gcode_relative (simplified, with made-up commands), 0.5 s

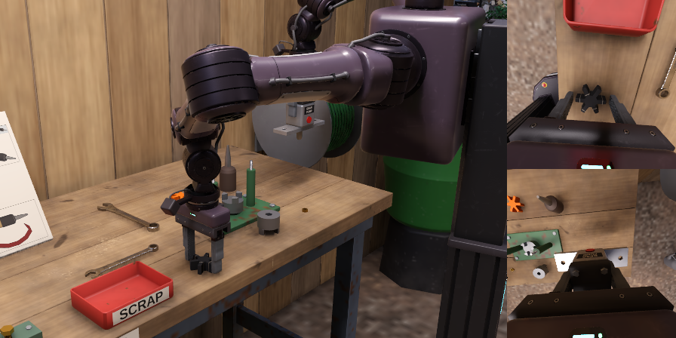R 375 -192 228, 0 0 -100, -27 -96 0, 56. L 381 283 19, 0 0 -100, 96 -27 0, 68. Base. Camera -168 1164 578, 42 -84 -33, -89 -45 1

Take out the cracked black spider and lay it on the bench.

T1 G91 G1 X0.3 Y0.1 Z-0.1 A0.0 B0.0 C0.0 S45.8
T2 G91 G1 X-0.3 Y-0.3 Z49.5
